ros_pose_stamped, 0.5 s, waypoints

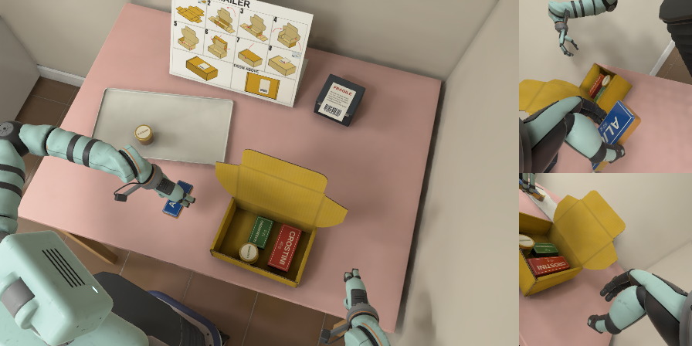R 427 -450 963, 15 7 -99, 90 40 16, 35, tips 13 16 104, 17 63 105, 3 63 105. L 438 43 892, 14 2 -99, -11 99 1, 40, tips 13 -12 104, 18 -65 105, 3 -65 105. Base. Camera 186 -351 2080, 33 19 -93, 49 -87 0
right_pose: {position: {x: 0.4272, y: -0.4502, z: 0.9632}, orientation: {x: 0.545, y: 0.834, z: 0.070, w: 0.043}}
right_gripper: {position: 0.0348}
right_thumb: {thumb_x: 0.0128, thumb_y: 0.0157, thumb_z: 0.1044}
right_index: {index_x: 0.0174, index_y: 0.0629, index_z: 0.1054}
right_middle: {middle_x: 0.0032, middle_y: 0.0634, middle_z: 0.1054}
left_pose: {position: {x: 0.4375, y: 0.0431, z: 0.8923}, orientation: {x: -0.054, y: 0.996, z: 0.006, w: 0.069}}
left_gripper: {position: 0.0404}
left_thumb: {thumb_x: 0.0129, thumb_y: -0.0120, thumb_z: 0.1043}
left_index: {index_x: 0.0177, index_y: -0.0650, index_z: 0.1053}
left_middle: {middle_x: 0.0033, middle_y: -0.0651, middle_z: 0.1053}
base: {forward: 0.0000, left: 0.0000, turn_left: 0.000}

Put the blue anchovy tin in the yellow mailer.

right_pose: {position: {x: 0.4273, y: -0.4507, z: 0.9630}, orientation: {x: 0.545, y: 0.834, z: 0.070, w: 0.042}}
right_gripper: {position: 0.0350}
right_thumb: {thumb_x: 0.0130, thumb_y: 0.0148, thumb_z: 0.1050}
right_index: {index_x: 0.0174, index_y: 0.0632, index_z: 0.1056}
right_middle: {middle_x: 0.0033, middle_y: 0.0626, middle_z: 0.1054}
left_pose: {position: {x: 0.4554, y: -0.1479, z: 0.8893}, orientation: {x: -0.066, y: 0.995, z: 0.007, w: 0.069}}
left_gripper: {position: 0.0258}
left_thumb: {thumb_x: 0.0139, thumb_y: -0.0343, thumb_z: 0.0994}
left_index: {index_x: 0.0174, index_y: -0.0518, index_z: 0.1031}
left_middle: {middle_x: 0.0036, middle_y: -0.0550, middle_z: 0.1030}
